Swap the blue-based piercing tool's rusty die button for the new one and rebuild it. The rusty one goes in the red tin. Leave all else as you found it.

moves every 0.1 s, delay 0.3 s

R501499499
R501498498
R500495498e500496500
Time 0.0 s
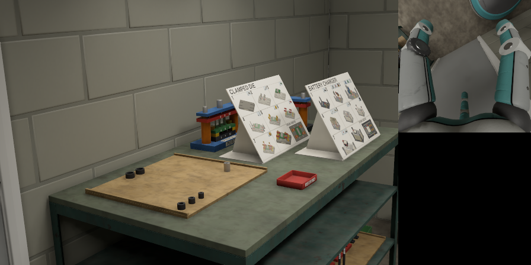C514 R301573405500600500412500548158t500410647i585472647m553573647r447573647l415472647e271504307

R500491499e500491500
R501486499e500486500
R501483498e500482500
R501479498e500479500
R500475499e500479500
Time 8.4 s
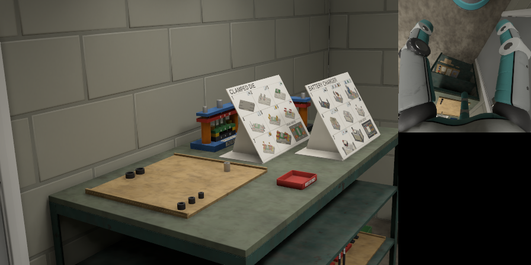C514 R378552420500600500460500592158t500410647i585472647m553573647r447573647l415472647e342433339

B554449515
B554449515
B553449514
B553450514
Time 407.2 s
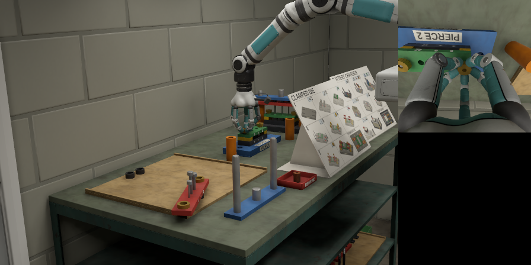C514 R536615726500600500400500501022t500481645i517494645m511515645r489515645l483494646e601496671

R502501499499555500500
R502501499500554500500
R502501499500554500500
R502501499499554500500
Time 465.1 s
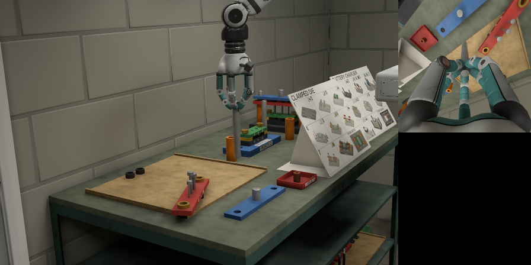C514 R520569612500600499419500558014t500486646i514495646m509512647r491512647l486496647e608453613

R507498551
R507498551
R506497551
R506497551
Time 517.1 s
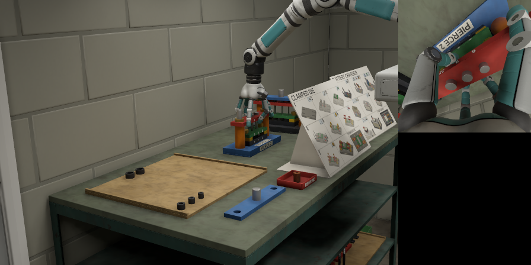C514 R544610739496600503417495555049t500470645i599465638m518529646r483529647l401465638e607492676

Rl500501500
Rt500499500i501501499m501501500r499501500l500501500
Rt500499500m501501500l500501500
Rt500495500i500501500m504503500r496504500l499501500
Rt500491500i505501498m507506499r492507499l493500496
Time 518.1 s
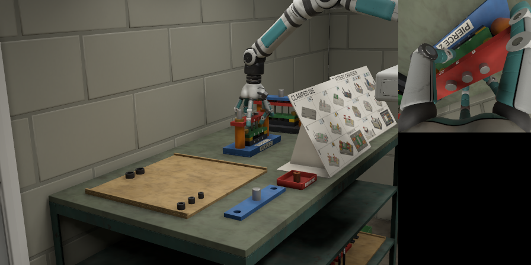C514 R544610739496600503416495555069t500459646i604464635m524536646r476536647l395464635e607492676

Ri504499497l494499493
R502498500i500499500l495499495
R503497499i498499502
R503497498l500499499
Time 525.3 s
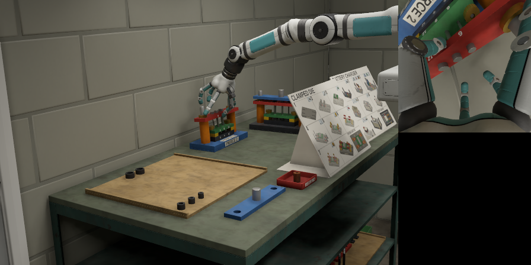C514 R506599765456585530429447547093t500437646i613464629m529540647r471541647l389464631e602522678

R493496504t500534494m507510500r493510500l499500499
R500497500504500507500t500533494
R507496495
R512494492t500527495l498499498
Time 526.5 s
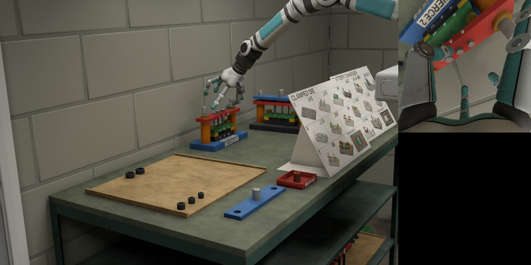C514 R514591759451581533433441545102t500449647i612464630m537551647r463551647l389463631e607491675

hold
R501499499
Rt500497501i499500501m502502501r499502501l500501500
Rt500490502i492502507m506508502r494508502l507503506
Rt500481501i482505512m511515501r489515501l517506512
Rt500479499i477507514m513518499r487518499l521507512
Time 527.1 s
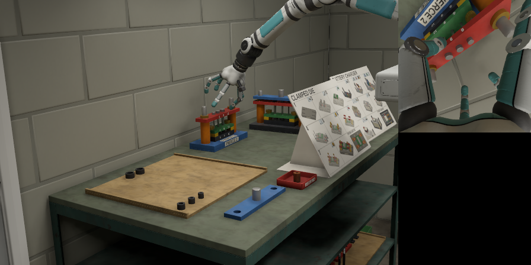C514 R514589759451581533433441545110t500437647i612464630m537551647r463551647l389463631e608489675

Rt500484498i481506510m510514498r490514498l516505508
hold
hold
hold
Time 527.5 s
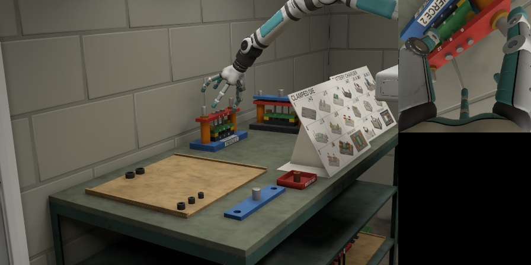C514 R514589759451581533433441545146t500419648i596469642m547565648r453565648l405470643e608489675

R502499493t500502500m500499500r500499500l501500500
R503500486t500507500i496502500m497496500r502496500l504501500
R503501478t500510500i493503500m495494500r504494500l507502500
R503502471t500511500i491503500m494492500r506492500l509503500
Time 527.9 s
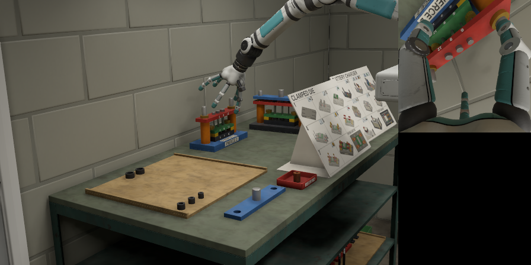C514 R514589759451581533433441545158t500410647i586472646m553573647r447573647l414472647e608489675

R504502463500501499500t500509500i490503500m494492500r506492500l510503500
R505502458t500506500i490503500m494492500r506492500l510503500
R505503454499501499500t500504500i490503500m494492500r506492500l510503500
R506504454t500504500i489503500m494491500r506491500l510503500
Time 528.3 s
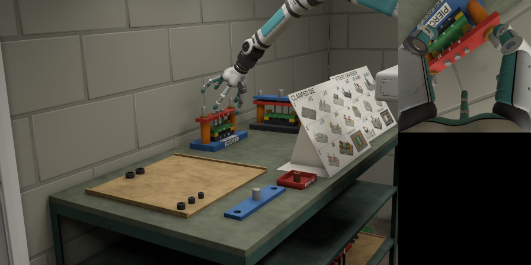C514 R515590750451581533433441545146t500421647i578475647m548566647r452566647l422475647e608483671

R506504456499501499500t500505500i489503500m494491500r506491500l510503500
R505503459t500506500i489504500m494491500r506491500l510503500
R504502467499501500500t500507500i490504500m493491500r507491500l510504500
R503501476t500508500i489504500m493491500r507491500l511504500
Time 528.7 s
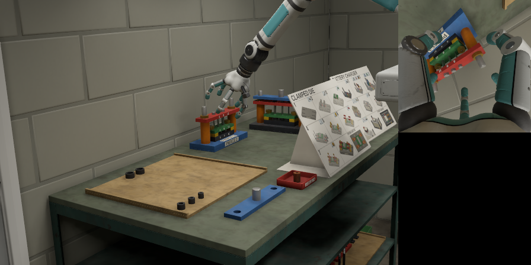C514 R517592731453581533433442546124t500428647i566478647m540556647r459556647l434478647e607473662

R502501482499501500500t500508500i489503500m493491500r507491500l511504500
R503501483t500509500i489503500m493491500r507491500l511503500
R503500483500501499500t500508500i489504500m493490500r507491500l511503500
R503500483t500509500i489504500m493490500r507491500l511503500
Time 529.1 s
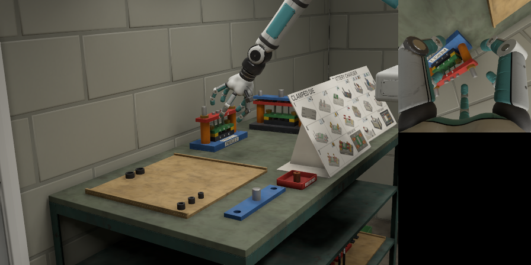C514 R518593717453582533433443548101t500437647i553483647m533545647r467545647l446483647e607468656

R503501484t500510500i488504500m493490500r507490500l511504500
R503502483500502500500t500511500i489504500m493490500r507490500l511504500
R503501484t500511500i489503500m493491500r507490500l511504500
R503501484t500511499i494502499m496495499r504495499l506502499
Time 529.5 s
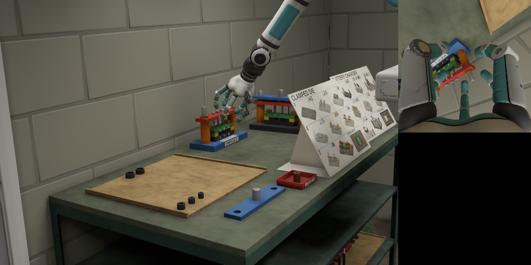C514 R519594709454583532433444549076t500447647i540487647m524534647r475535647l459486647e606466653

R504501484t500511499i495501499m498496499r503496499l506502499
R504502481501501500500t500511500
R505503469500502500500t500501500i496501499m497496499r503496499l505501499
R506503458t500506497i488504495m492489495r508489495l513504495
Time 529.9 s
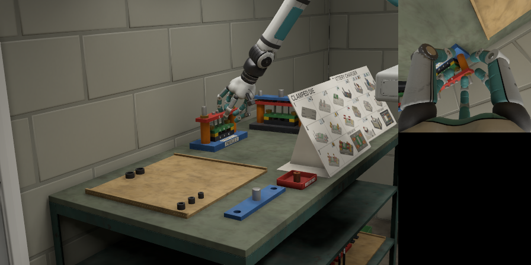C514 R520594702455583533433445550049t500461647i528491647m517524647r482524647l471491647e606465649

R507504453499502500500t500502500i500500501m500501500r500500501l500500501
R506504453499502499500t500503500i499501500m499499500r501499500l501501500
R506504454499502499500t500508497i492503496m495494496r505493496l507503496
R506504454499502499500t500500501i504499501m502503502r498503501l496499501
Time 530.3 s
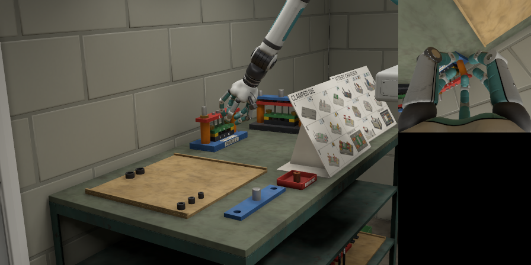C514 R521596690456583534434445551036t500469646i522492645m514519645r486519645l478493645e605462643

R506504454499502499500t500499501
R506504454499502499500t500497502r495507503
R506504454
R506504454499501499500
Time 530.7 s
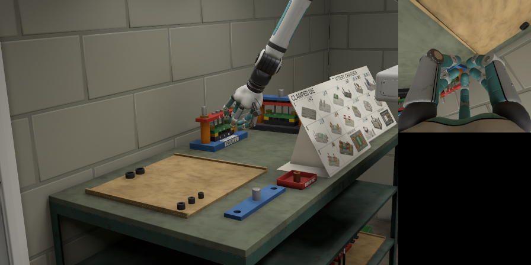C514 R523598669459584534435446554025t500476644i518494643m511515643r489515643l482495643e604460633

R506503454499502499500m501501500
R506504453499502499500
R506504453499502499500
R506504454
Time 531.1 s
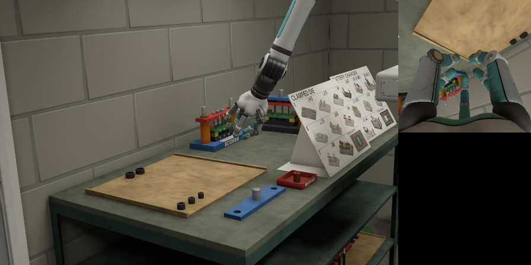C514 R525600649461585534436448556037t500473646i525492646m515521647r484522646l475492646e603459622

R506503454499501500500
R506503454499502499500
R506503454499502499500
R506504454
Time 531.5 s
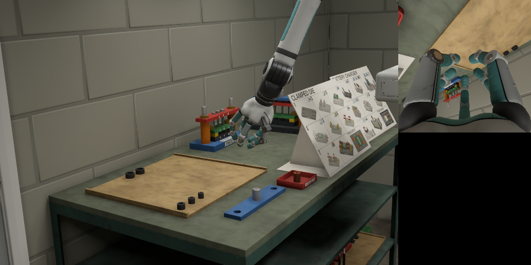C514 R527602628463586535437449558038t500473646i526492646m516522647r484522646l475492646e602459610

R505504454499501500500
R505505455
R505510459499501499500
R505516466
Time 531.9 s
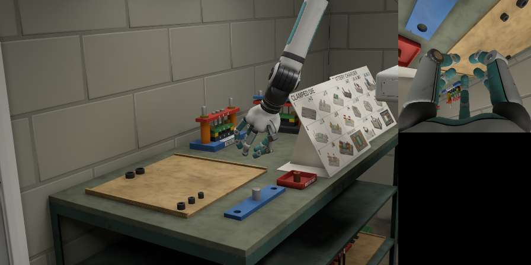C514 R530604607464587535437450560038t500473646i526492646m516522647r484522646l475492646e602461599

R503521478
R502522489499501500500
R502518496
R501512500
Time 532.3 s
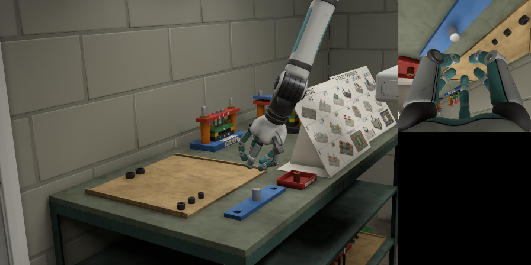C514 R531608589466587535438451561038t500473646i526492646m516522647r484522646l475492646e601466588

R501506501
hold
hold
hold
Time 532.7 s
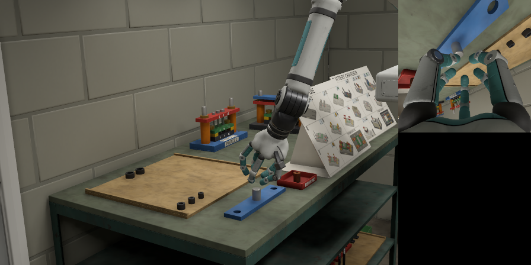C514 R532617586466588535439452562038t500473646i526492646m516522647r484522646l475492646e598472585

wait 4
R502504502
R503509503
R502513503
R501514501
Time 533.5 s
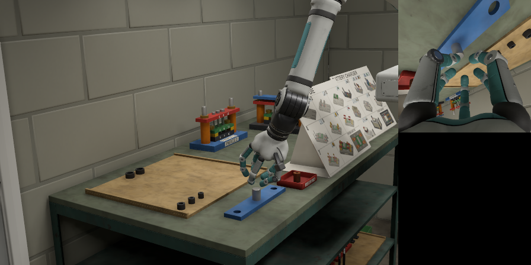C514 R532617586466588534439452562038t500473646i526492646m516522647r484522646l475492646e598472585

R501514500
R502513500
R502511500
R502509501
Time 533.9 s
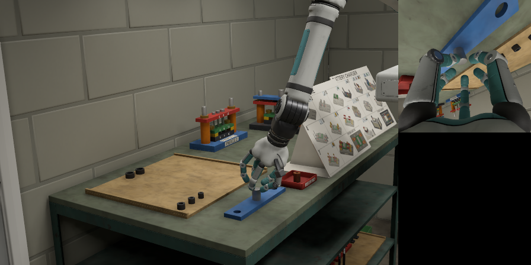C514 R532623587466588534439452562038t500473646i526492646m516522647r484522646l475492646e595476584

R501505500
hold
R501499500
hold
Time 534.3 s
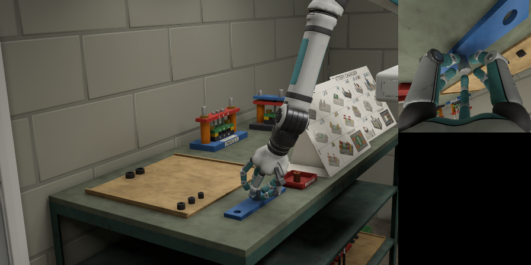C514 R532628587466588535439452562038t500473646i526492646m516522647r484522646l475492646e593481583

Rt500501500i499500500m499498500r501499500l501500500
Rt500505500i496501500m497495500r503496500l505501500
Rt500508500i492502500m495493500r505493500l508502500
Rt500510500i490503500m493491500r506491500l510503500
Rt500506500i489504500m493491499r507491500l511504500
Rt500498499i495502500m499499499r500500499l503501500
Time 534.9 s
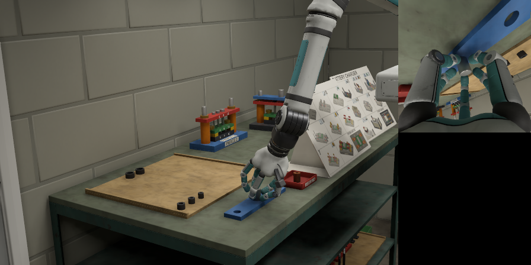C514 R532629587466588534439452562033t500476646i524492647m514519647r486520647l477492647e593481583

Rt500507496i493502495m494492494r506492494l508503495
Rt500517491i480506486m486481485r514481485l521507485
Rt500525486i470510476m479472475r520472476l531510475
Rt500525485i468510475m478471473r521471474l533510474
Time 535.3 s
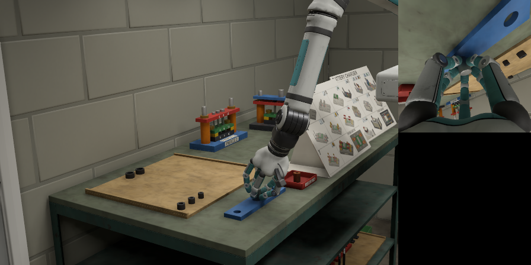C514 R532629587466588534438452562026t500478647i518494648m512516648r488516648l482494648e593481583

hold
hold
hold
hold
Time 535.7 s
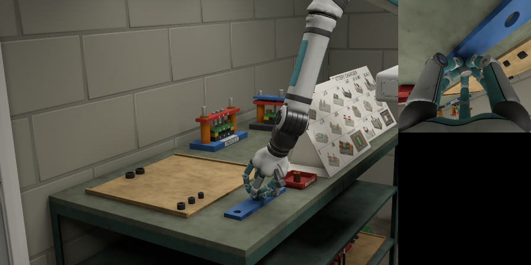C514 R532629587467588534438452563021t500481646i516495646m511515647r489515647l484495646e593481583

R501490501
R501481502
R500471508
R500465515
R499463529
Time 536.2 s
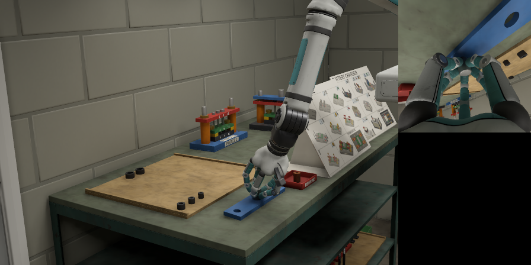C514 R532627588467588534438453563019t500481646i516494646m510513646r489513646l484494646e593480584

R498470542500500500500
R496477550i469511475m479474475r520474475l532512474
R496482551
R496482551500499500500
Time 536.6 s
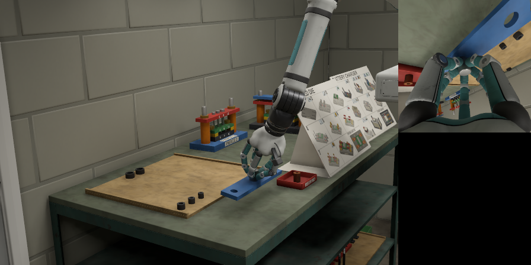C514 R531615597466588534438452563019t500481646i516494646m510513646r490513646l484494646e597470590

R497482551
R496481551500500500500
R497482550
R497482550500500499500
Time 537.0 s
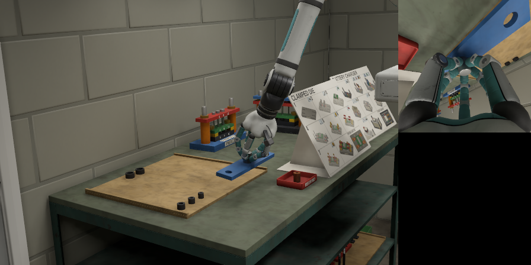C514 R528609620467588533437453562019t500481646i516494646m510513646r490513646l484494646e598464604

R496482551
R495481551500500500500
R496482551499500500500
R497482550
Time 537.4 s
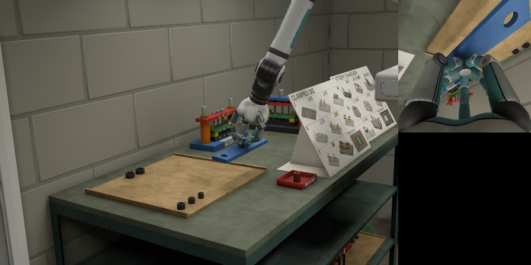C514 R526603642468589532436455563019t500481646i516494646m510513646r490513646l484494646e600461617

R496481550500500500500
R496481551
R496481551500499499500
R497481551
